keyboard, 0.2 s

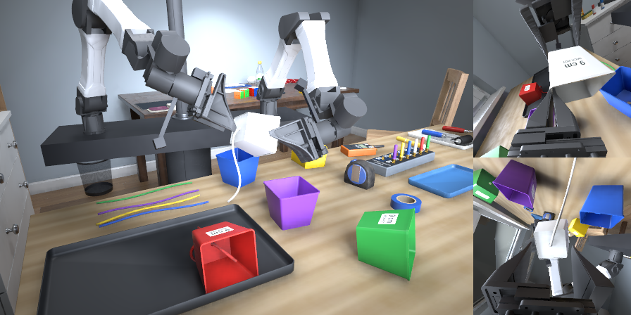R -30 178 703, 86 46 22, -35 22 91, 75. L 78 193 704, -87 17 -47, -36 43 83, 1. Camera 364, -1 34 94, 100 3 0

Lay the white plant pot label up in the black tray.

R> d2 r10 w3 k6 q2 j4 L> x1
